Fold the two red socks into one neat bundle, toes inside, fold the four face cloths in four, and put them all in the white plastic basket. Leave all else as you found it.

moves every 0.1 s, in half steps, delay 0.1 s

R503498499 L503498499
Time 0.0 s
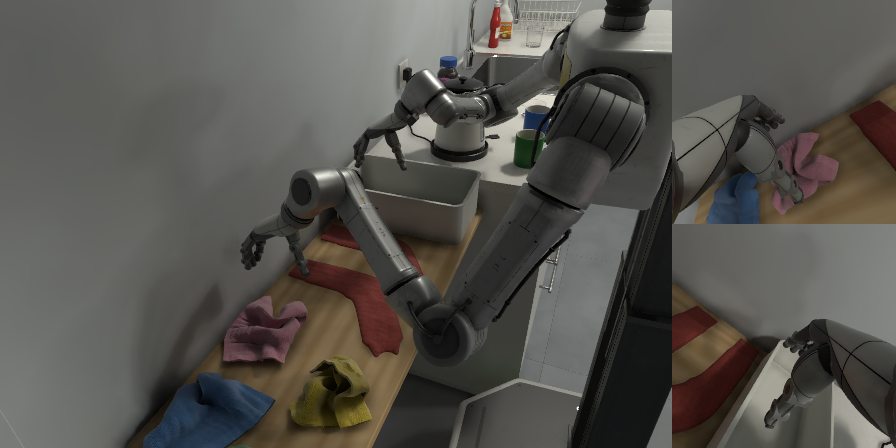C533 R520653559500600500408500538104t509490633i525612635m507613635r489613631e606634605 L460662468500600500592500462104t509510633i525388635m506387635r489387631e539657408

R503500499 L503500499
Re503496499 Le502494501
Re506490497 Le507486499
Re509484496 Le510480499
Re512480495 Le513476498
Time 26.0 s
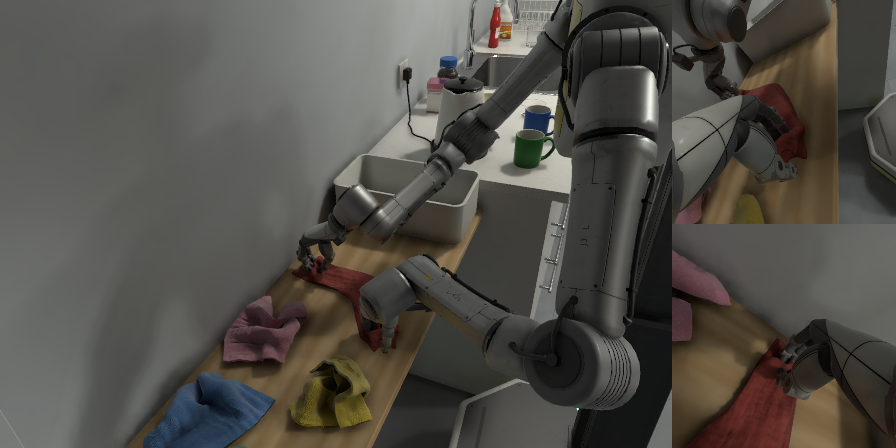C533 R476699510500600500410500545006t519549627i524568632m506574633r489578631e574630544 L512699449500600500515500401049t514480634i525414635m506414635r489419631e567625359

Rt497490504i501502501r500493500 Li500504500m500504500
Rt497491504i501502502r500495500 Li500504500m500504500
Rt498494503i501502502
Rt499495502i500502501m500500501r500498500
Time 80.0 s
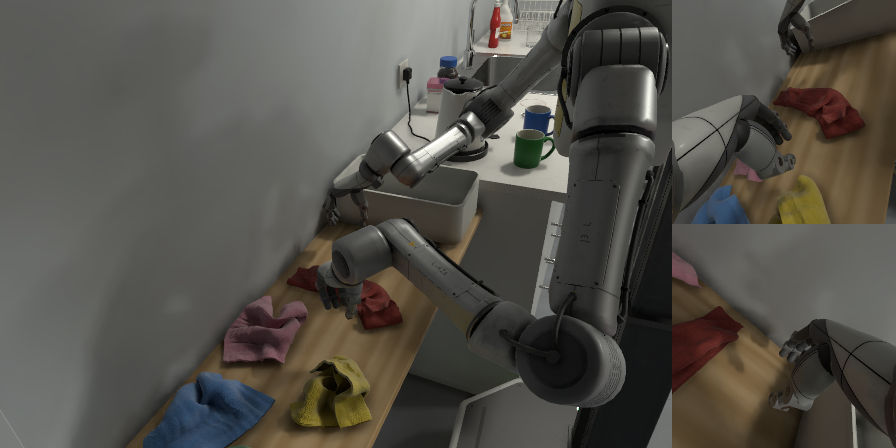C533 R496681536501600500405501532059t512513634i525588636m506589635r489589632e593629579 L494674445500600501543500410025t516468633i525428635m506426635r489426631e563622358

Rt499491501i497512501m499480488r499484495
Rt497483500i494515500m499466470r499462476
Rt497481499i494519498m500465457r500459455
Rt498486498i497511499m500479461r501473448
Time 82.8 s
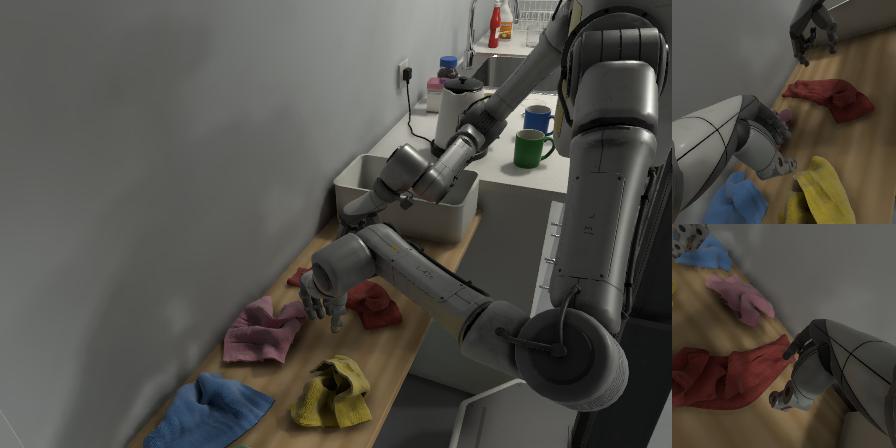C533 R503677496500600500400500502038t513513634i516588635m507547580r489543571e585632563 L486670433500600501543500410030t515473634i525427635m506426635r489426631e560614352

R519502449500490500500t500511499i501486498m500500498r500500498 L491492484
R519502449500490500500t500501500i500498500m499500500r500500499 L489494483
R519504449500490500500t500502500i499500500 L490494481
R516504450499490502500t500501500i500498500m500500501 L490492481
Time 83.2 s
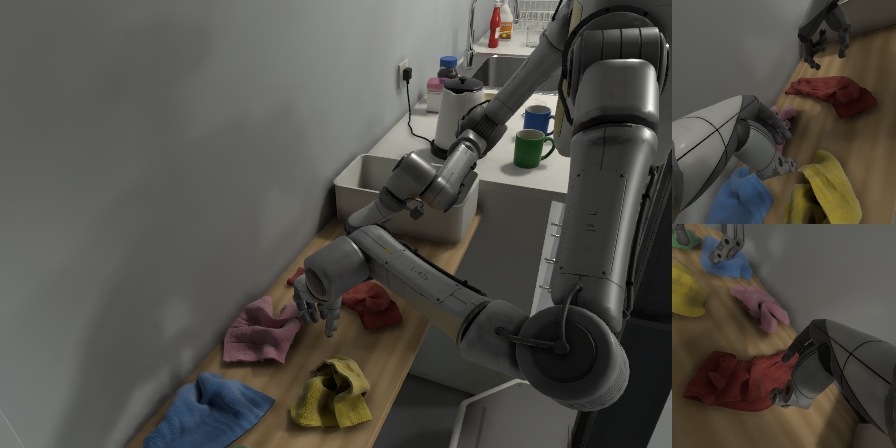C533 R506678485500600501400500494030t513518634i517581635m506547579r489543570e584634557 L483669429500600501543500410030t515473634i525427635m506426635r489426631e559611350

R517506452499492502500t500512499i501485498m500500498r500500498e489502474 L491492484
R516506454498492499500t500500501i500499500m500500501r500500501 L492494486
R514506458498492499500t500500501i500503501m500500501 L493494487
R515508460500494500500i499508501 L495494488
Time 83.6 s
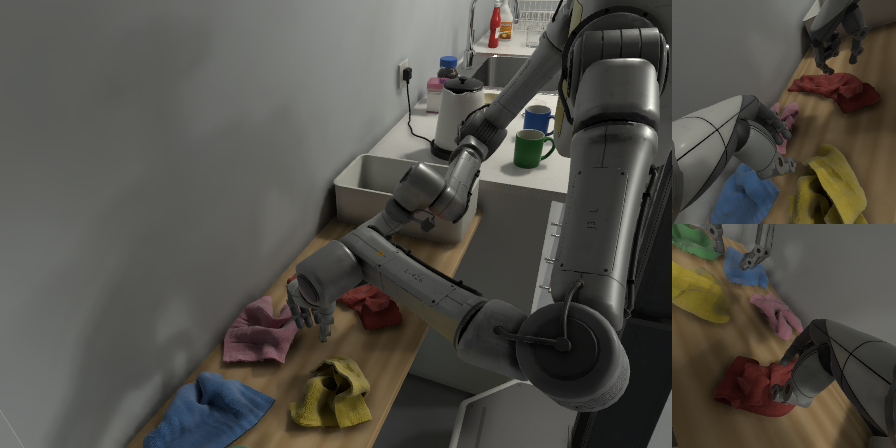C533 R509679475500600500401500488023t514522634i517575635m506547579r489543570e582634552 L481668426500600501543500410030t515473634i525427635m506426635r489426631e558609349

R513510468500496500500 L496496491
R510512474 L498498495
R507518479499498502500
R506524485
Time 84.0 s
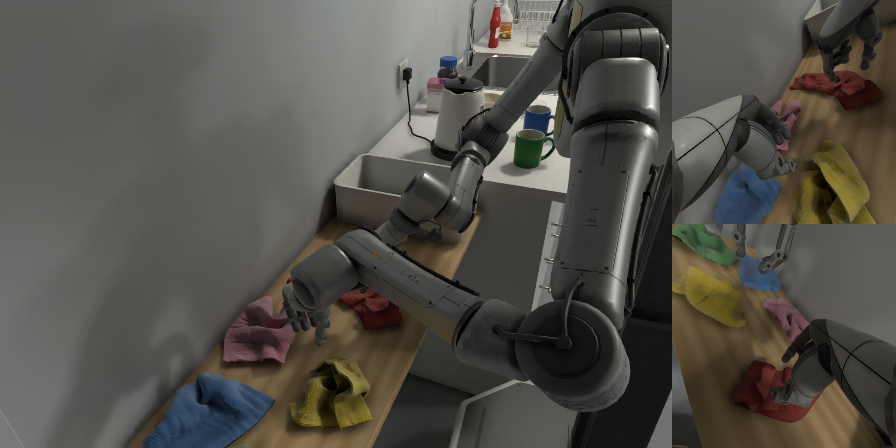C533 R511682468500600500401500485027t514521634i516581635m507547580r489543572e583635547 L479668424500600501543500410030t515473634i525427635m506426635r489426631e558608348

R504532489
R505536491
R503532495
R504524497
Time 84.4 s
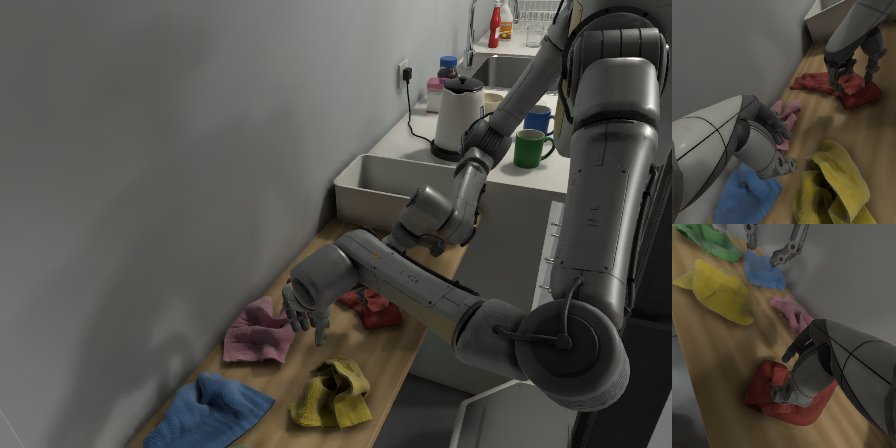C533 R511689465500600500401500485027t514521634i516581635m507547580r489543572e584637544 L479668424500600501543500410030t515473634i525427635m506426635r489426631e558608348

R503512499
Re493496501
hold
hold
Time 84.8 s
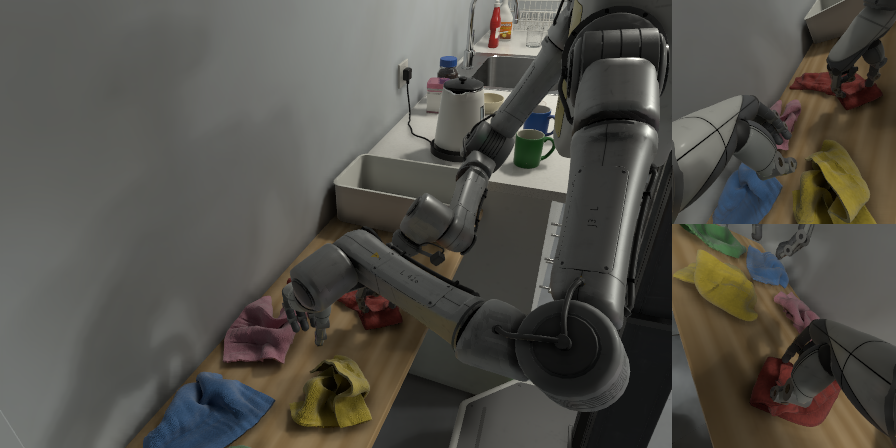C533 R511692465500600500401500485027t514521634i516581635m507547580r489543572e584637544 L479668424500600501543500410030t515473634i525427635m506426635r489426631e558608348

hold
R502500501t501504500i500499500 L503496499
R502502501t501507500i500495500
R502504501498500499500t501507500
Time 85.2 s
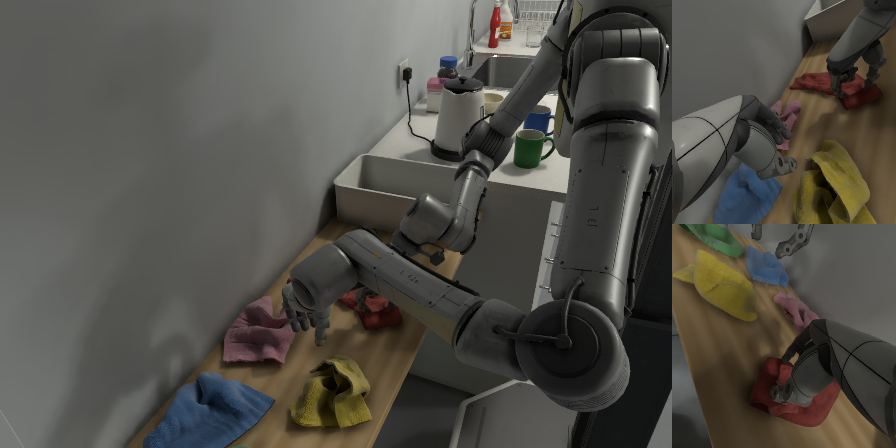C533 R511692465500600500401500485023t514524634i516580635m507547580r489543572e584637544 L479668424500600501543500410030t515473634i525427635m506426635r489426631e558608348

Rt501506500i500495500
R504500502t501505500i500495500
Rt501505500i500495500 L504498502
Rt501504500i500495500
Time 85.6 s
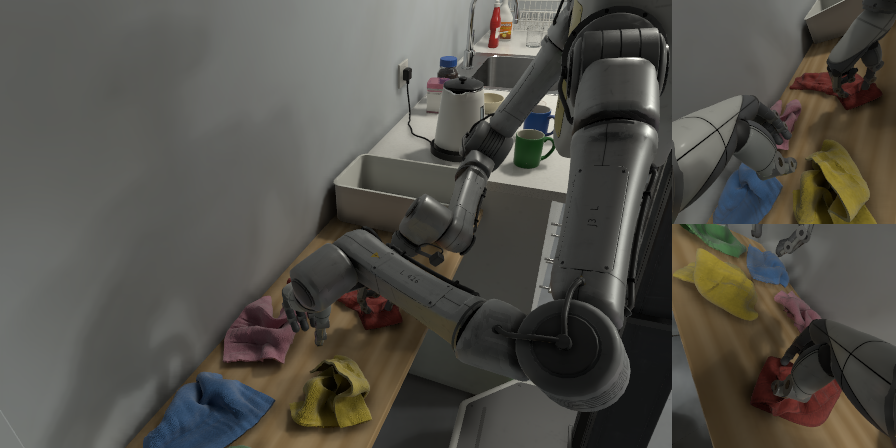C533 R511693465500600499401500485013t515531635i517574635m507547580r489543572e584637544 L479668424500600501543500410030t515473634i525427635m506426635r489426631e558608348

R502498501t501504500i500495500
Rt501505500i500495500
Rt501505500i500495500
Rt501505500i500495500
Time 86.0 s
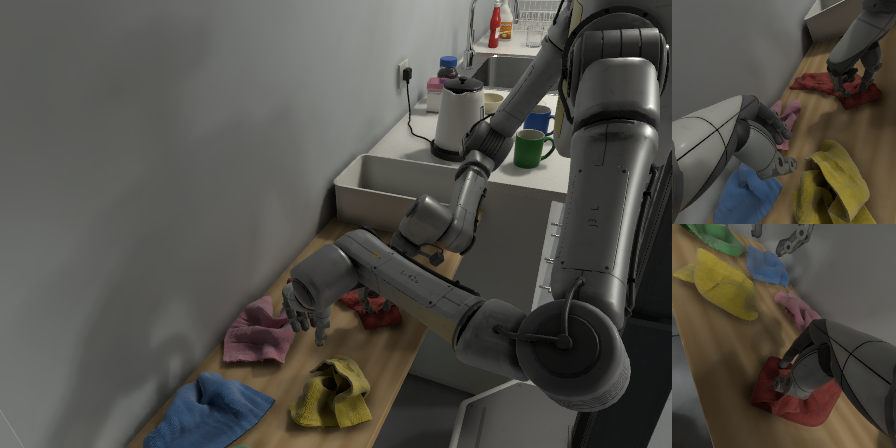C533 R511693465500600500401500485005t516536635i517568636m507547580r489543572e584637544 L480668424500600501543500410030t515473634i525427635m506426635r489426631e558608348

Rt501505500i500495500
Rt501504500i501494500
Rt501505500i501494500
Rt501505500i501494500
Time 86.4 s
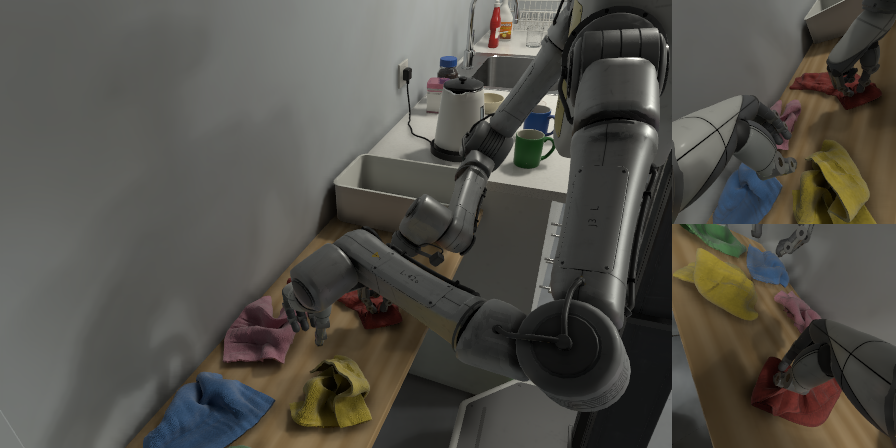C533 R511693465500600500401500485000t517542635i518562636m507547580r489543572e584637544 L480668424500600501543500410030t515473634i525427635m506426635r489426631e558608348

Rt501505500i501494500
Rt501505500i501494499
Rt501506499i501493498
Rt501508497i501491497
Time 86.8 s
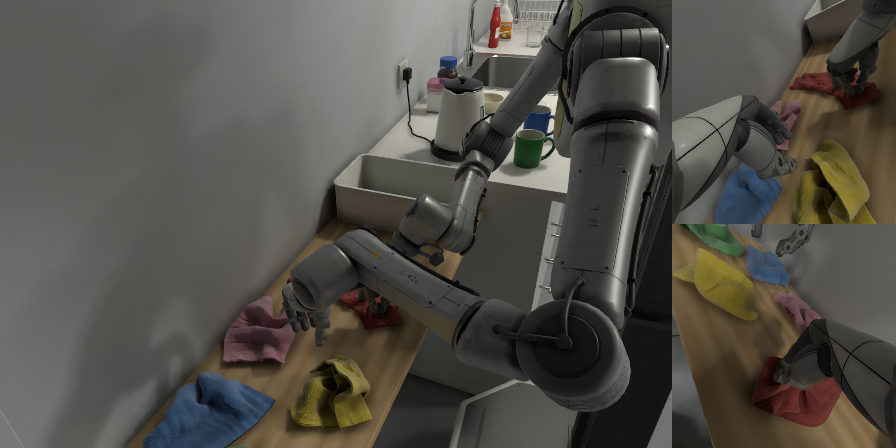C533 R511693465500600499401500485000t517545635i518557636m507547580r489543572e584637544 L479668424500600501543500410030t515473634i525427635m506426635r489426631e558608348

Rt502520492i503480492m500500497r500500497
Rt504531485i506469485
Rt504534482i507465481m500500496r500500497
Rt504534482m500500497r500500497
R502496501t504534482m500500497r500500497
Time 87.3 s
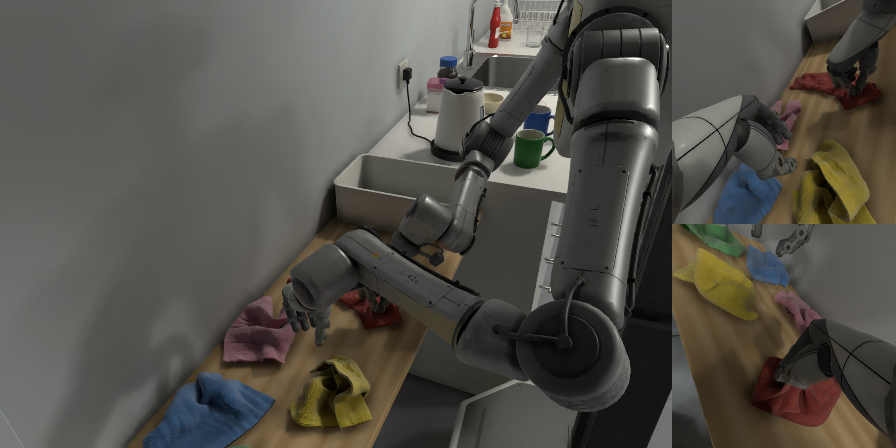C533 R511693465500600499401500485000t518546634i518556636m507547576r489543568e584637544 L479668424500600501543500410030t515473634i525427635m506426635r489426631e558608348

R504492502t504533483m500500497r500500497
R503488504t504533483m500500497r500501497
R502484505t504533483m500500497r500501497
R501484507t504534482m500500497r500501497
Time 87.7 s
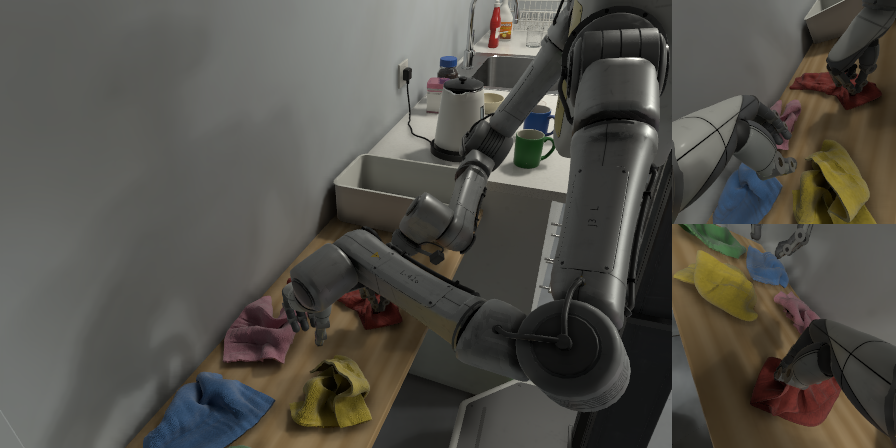C533 R511691465500600499401500485000t518546634i518556636m507547573r489544564e584637545 L479668424500600501543500410030t515473634i525427635m506426635r489426631e558608348

R501486510t504534482m500500497r500501497
R500488512t504534482m500500497
R499490513t504533482m500501498r500501498
R500492516t504533482m500501498r500502499
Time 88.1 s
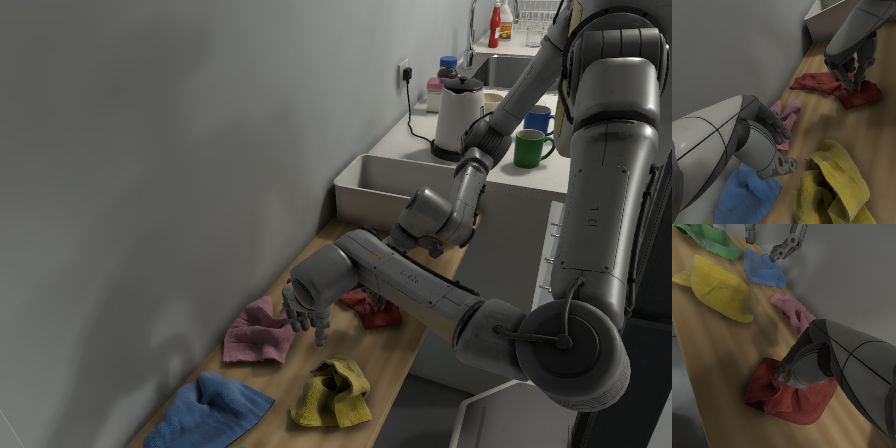C533 R511688467500600499401500485000t518547634i518556636m507547569r489545561e584636547 L479668424500600501543500410030t515473634i525427635m506426635r489426631e558608348

R500494516t504533483m500501499r500501499
R501496514t503523490i505476489m500500501r500500501
R501498510t503523490r500499502
R502498505t504519492i504479491m501500500r500500501
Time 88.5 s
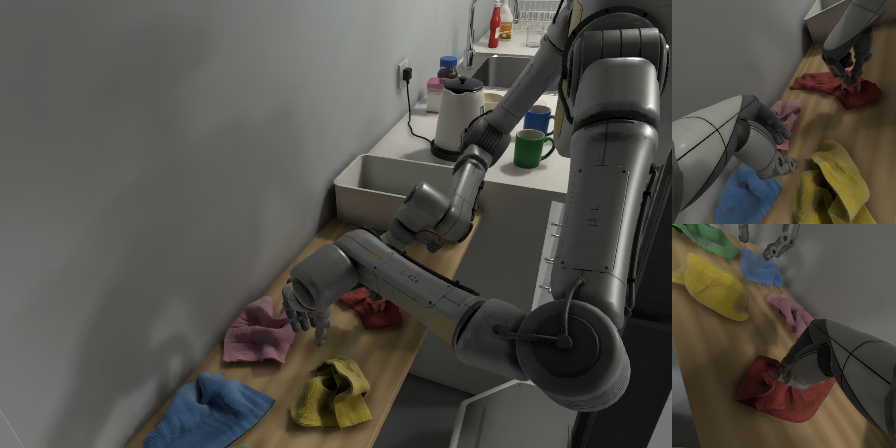C533 R510688470500600500401500485000t518546634i518556636m507548568r489546561e584636549 L479668424500600501543500410030t515473634i525427635m506426635r489426631e558608348

Rt503513494i503486494m500501497r500501497
Rt502507497i502492497r500501497
Rt501503498i501497499r500501498
Ri500497499m500500502r500499502
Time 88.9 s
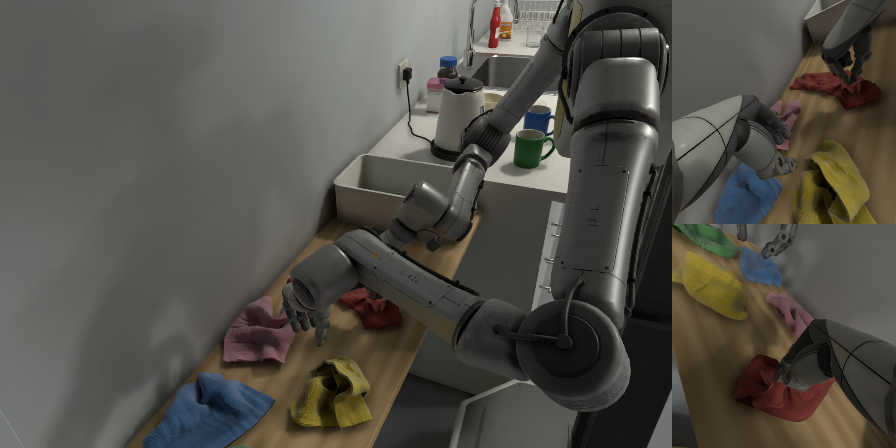C533 R510688470500600500401500485000t518545634i519556636m507549566r489547559e584636549 L479668424500600501543500410030t515473634i525427635m506426635r489426631e558608348

Rt501503498i500497499m500499504r500499504 Lt499504501i499494502m500504498r500501500
Rm500499505r500498505 Lt497515502i497481503m499518485r500513493
Ri500497499m500499504 Lt496527501i495471501m499525466r500528474
Rm500499503r500499502 Lt495531498i493473498m500520455r500530451
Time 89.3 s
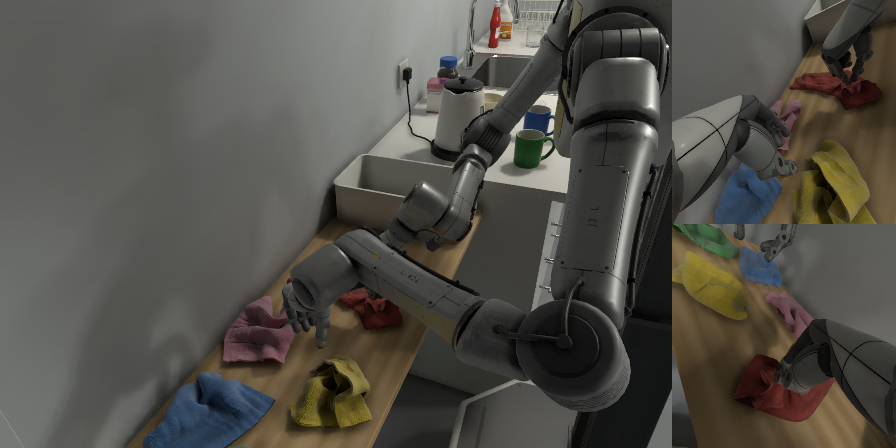C533 R510688470500600500401500485000t517544633i519557636m507548571r489545564e584636549 L480668424500600501543500410044t512487636i522408638m505445619r488441622e558608348

Rr500500501 Lt496524496i494479496m501508463r501517454
Rm500500501r500500501 Lt498513497m501502482
Rm500500501 Lm501501493r501500490
Lm500500497r500499495
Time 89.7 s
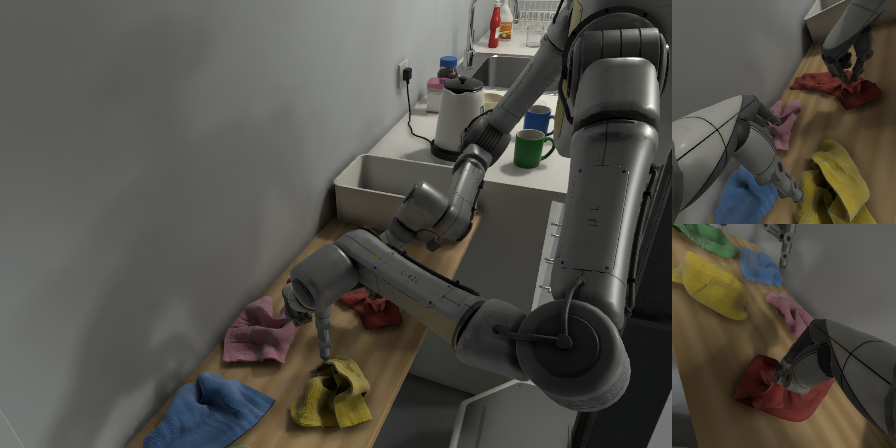C533 R510688470500600500401500485000t518544633i518557636m507547573r489545565e584636549 L480668424500600501543500410074t509510633i516387634m507453583r489458576e558608348

R503496504 Lr500499495
R502490508 L502496505
R502484517500504500500 L501496510500498500500t500496501i500502501
R503476527500506500500 L502494517t501494501i500505502
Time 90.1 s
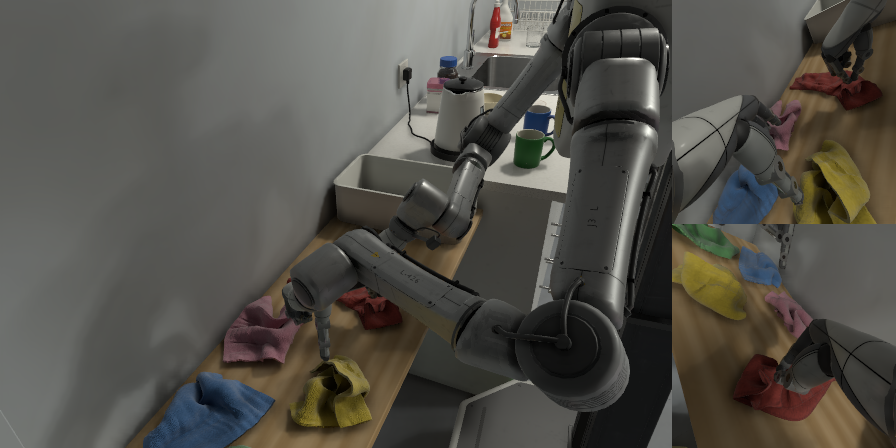C533 R510686472500600499401500486000t517544633i518557636m507547573r489545565e584636550 L479668424500600501544500410073t509510633i516388634m506453580r489457571e558609349

R503470536502508501500t501503499 L502492522499496502500t501493501
R502464542502508501500e497490530 L501492528499494502500t501495500i500505501
R503462545500508500500 L500494534499494502500t501496500i500504500
R503466549501508498500 L500496537498494499500t501497500i500505499
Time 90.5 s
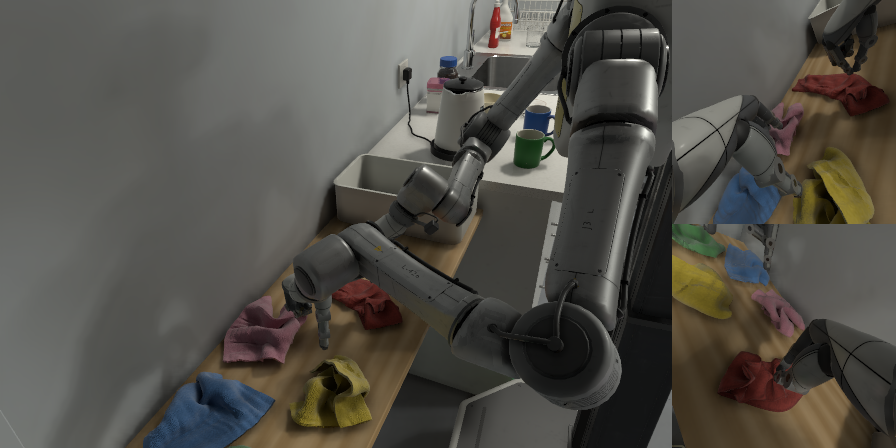C533 R511679480500600500400500492000t517544633i518557636m507547573r489545565e585635557 L479667430500600500547500412060t510502634i516398637m506453580r489457571e557612352

R504472548501506498500 L499496538500494500500t501496500i500504498
R504476548500506500500 L497498542500494500500t501496500i500503498
R503480549500506500500 L497500544500494500500t501495500i500504499
R502482551502506501500t500501499i500501500m500500502r500499502 L495500547499494502500t501496500i500504500
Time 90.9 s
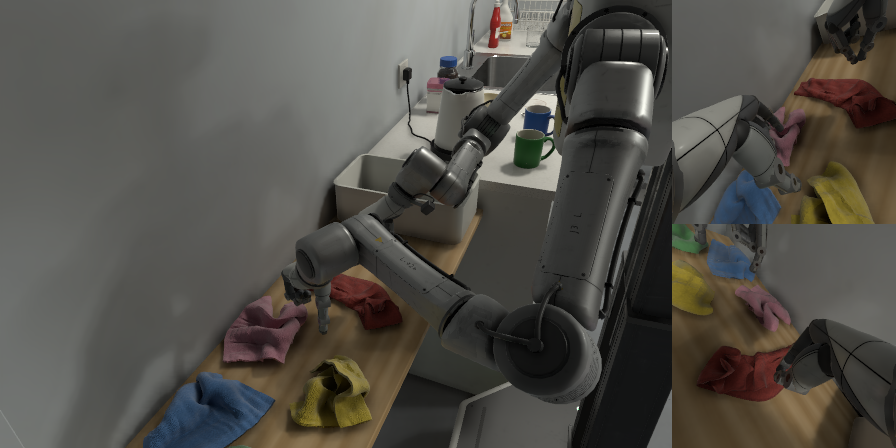C533 R511675489500600500400500496000t517544633i518557636m507547573r489545565e587634562 L478667437500600500550500414054t511498634i516402635m506453580r489457571e555615356

R502484554502506501500t500497500i500504501m500500505r500499504e507490538 L494502552499492502500t501495500i500505500
R503486552500506500500t499491500i499510500m500500506r500499506 L493502558500492500500t501496500i500505500
R502488554t499495500i499505500m500500505 L492504560500492500500t501494500i500505500
R502488554500504500500t499494501i499506500 L491504561502492501500t501493500i500505500
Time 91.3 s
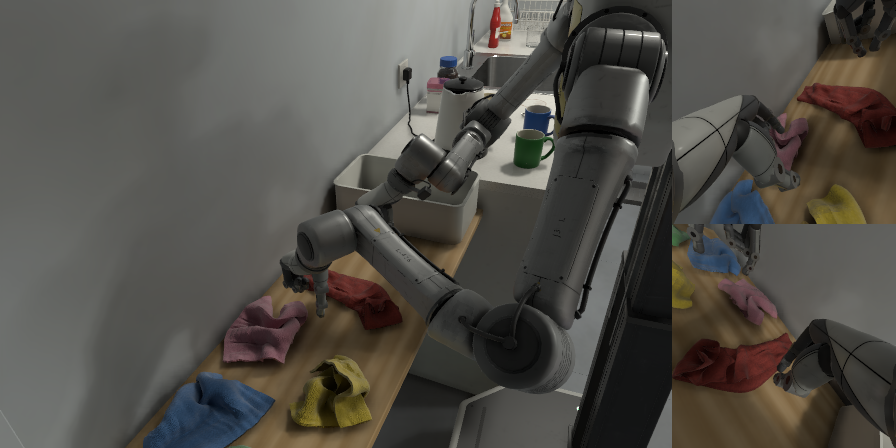C533 R511671501500600500400500500002t516537633i518564636m507547579r489544571e590632571 L476668450500600499556499417044t512492634i516409635m506453580r489457571e550624367

R505488553500504500500i499503500 L491506561500492500500t501495500i500505500
R504488550500504500500t499495501i499506500 L491506561499492502500t501494500i500505500
R505490549t499493500i499508500e511486534 L492508564499492502500i500505500
R507490545500502500500t499492500i499509500e511484534 L493510562499492502500t501493500i500505500
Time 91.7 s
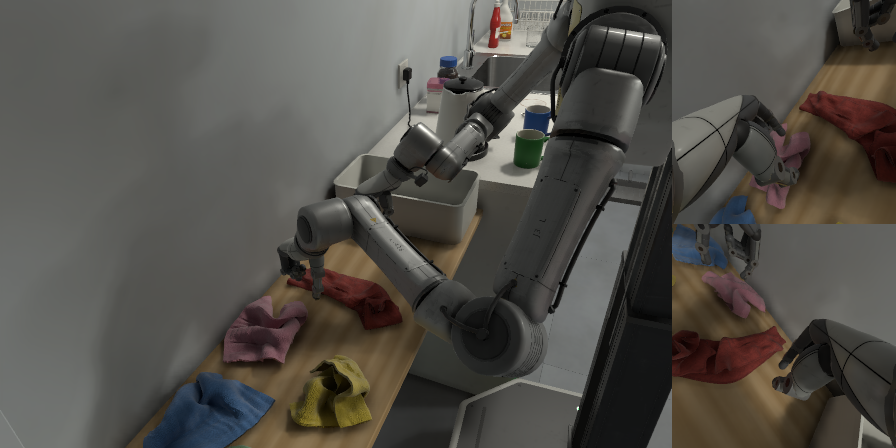C533 R512669512500600500400500503010t516532634i517569636m507547580r489544571e594630579 L474670463500600499560499420034t513485634i516415635m506453580r489457571e547630378

R510490540500502500500e513486530 L494508561502494501500t501492500i500505500
R512490536e513490526 L495508559502494501500t501493500i500505500
R514490533i500501500e513490526 L496510557499492502500t500499500i500505500
R513488530 L497510560501492503500t500498500i499505500
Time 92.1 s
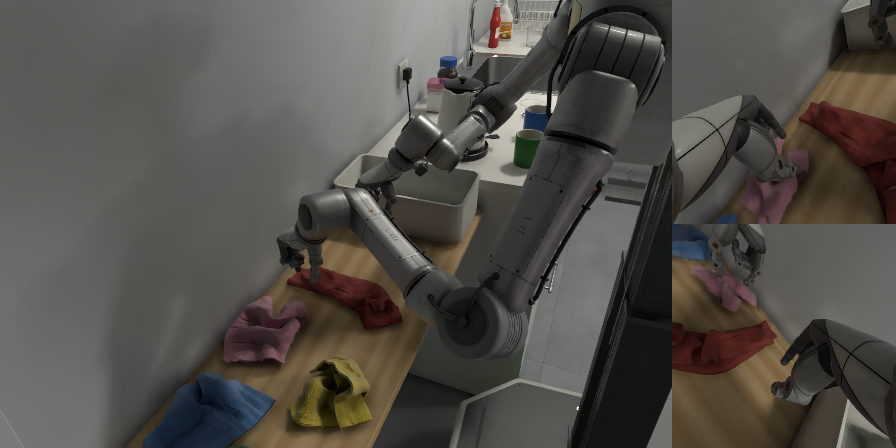C533 R513668519500600500400500503018t515527634i516575636m507547580r489544571e598628585 L472672475500600500564499423024t514477634i517421635m506453580r489457571e544634390

R513488530t500501500 L499512561501492503500t500498500i499505500
R514488528 L498514563501492503500t501496500i500505500
R514490528 L499514561503492504500t500496500
R513490526 L500516562503492504500t501496500
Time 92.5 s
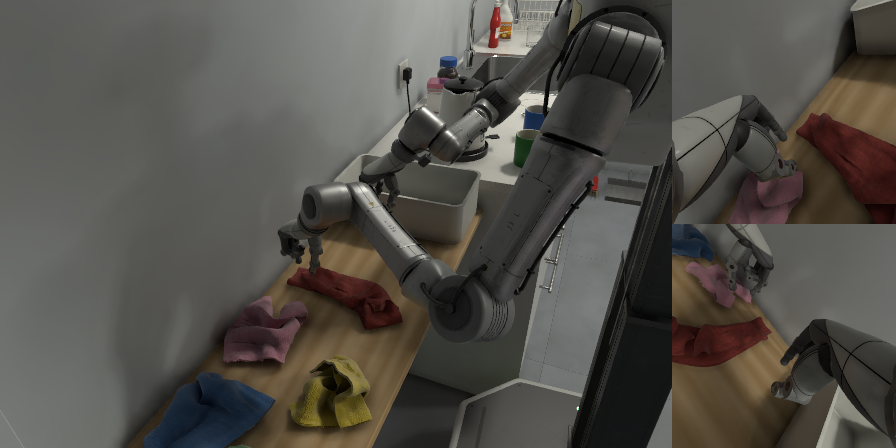C533 R516666525500600500400500504017t515528634i516575636m507547580r489544571e600626588 L471675486499600500568500427020t514475634i516425636m506453580r489457571e544637399

R513490523 L500518559503492504500t500495499i500507499m500500499
R511490522 L500522557503494504500t500500501i500502500m501500500
R511490522 L501524553503494504500t500498500i499504500m501500500
R509492521 L501526548503494504500t501497500i500501500m500500501
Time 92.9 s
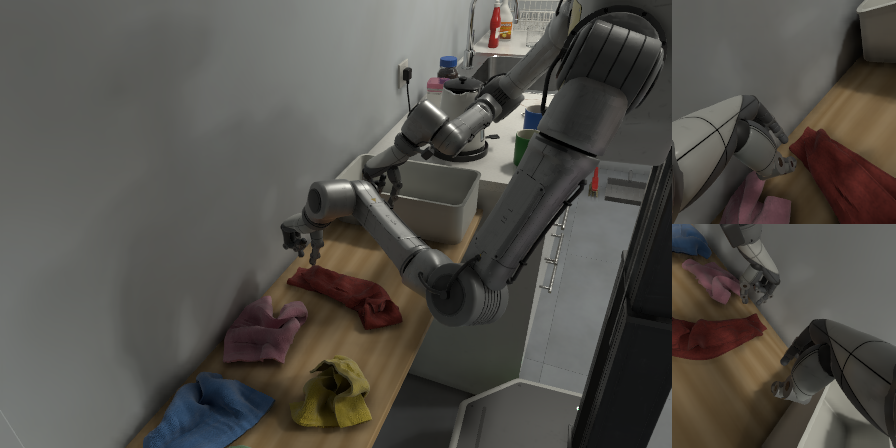C533 R518664530500600500400500503017t515528634i516575636m507547580r489544571e604624593 L471680500497600502572503431014t515472634i516429635m507453580r489457571e545641414

R510494519 L501526544504496505500t501494499i501506499m499500500
R511496517 L500530537t502484496i503516495m499500497r500499498
R509496516e507488516 L500532530503500504500t500499500i499500500m500499500r500499500
R507498516e506488515 L500536521503500504500t500498500i500501500m500500501
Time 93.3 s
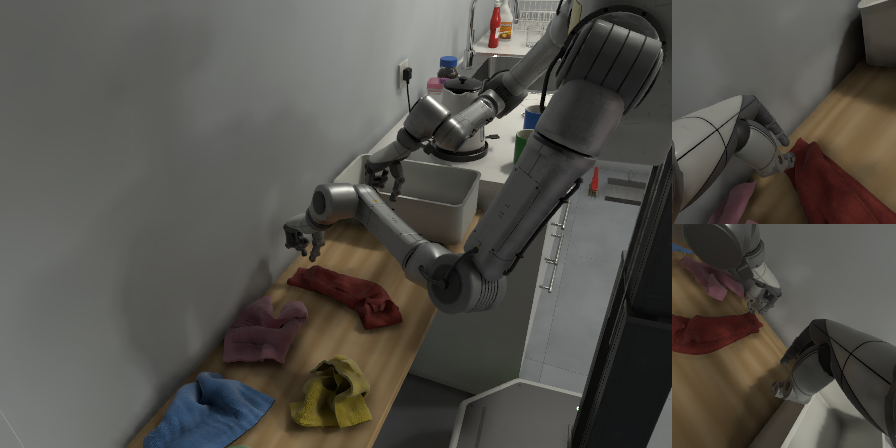C533 R520663535500600500400500503017t515528634i516575636m507547580r489544571e607622596 L471687509495600504573506432000t517461632i518441633m507453578r489456570e547642422

R507498513e506492510 L500538516t499507502i498491503r500500501
R507500508e503496506 L501534510504500502500
R504498505e502496505 L502524505e499500506
R504498502 L502514501e496498500
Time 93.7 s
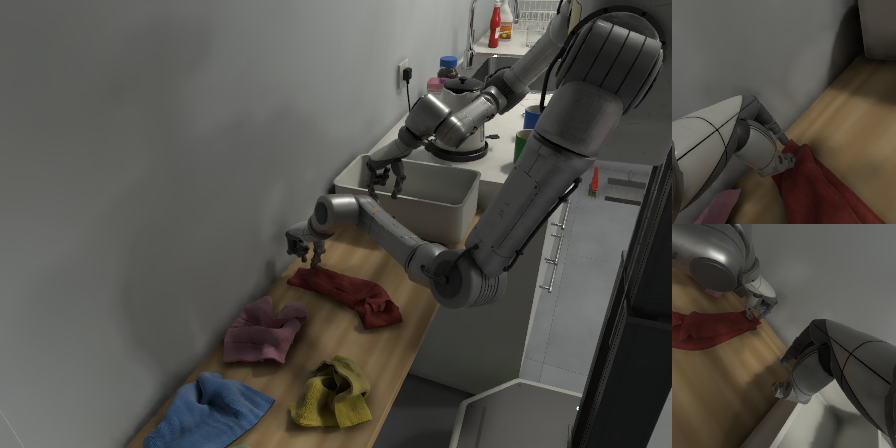C533 R521663537500600500400500503017t515528634i516575636m507547580r489544571e609621598 L471694512494600505573508432008t516467634i517433636m507453580r489456571e548642424

L501504498e496496500
Le497498501
hold
hold
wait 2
